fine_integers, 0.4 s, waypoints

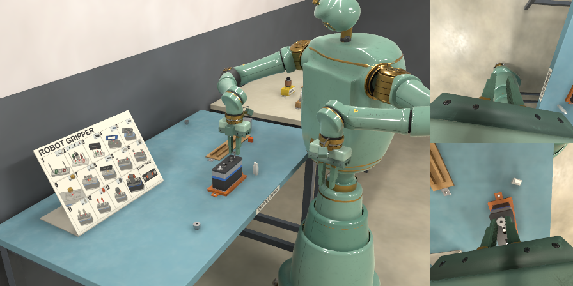R 436 -112 117, -1 0 -100, -56 83 0, 19. L 364 340 187, 1 0 -100, 41 -91 0, 23. Base. Camera 1147 1260 845, -38 -83 -41, -91 42 -2
43618,-11153,11744,9238,-29951,22,1872,36433,34006,18655,30707,6541,87,2276,0,0,0

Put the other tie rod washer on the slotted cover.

43585,-11105,11052,9242,-29961,22,949,36424,34016,18656,30714,6544,83,2276,-7,-21,2
